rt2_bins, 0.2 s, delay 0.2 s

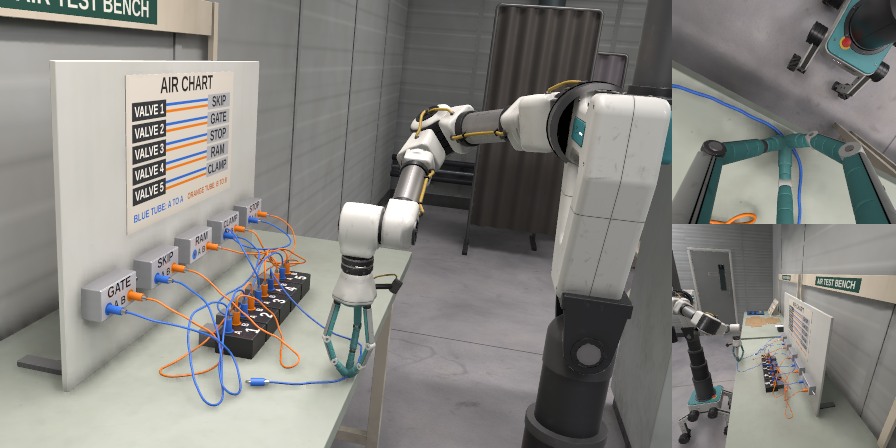R 380 -159 15, 0 0 -100, 3 100 0, 0, tips 0 -3 200, 4 4 201, -4 4 201. Base. Camera 183 948 607, 21 -94 -26, -97 -23 7

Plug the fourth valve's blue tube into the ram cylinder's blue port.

0 128 128 128 128 128 128 255 128 107 133 151 141 136 105 141 136 128 128 128
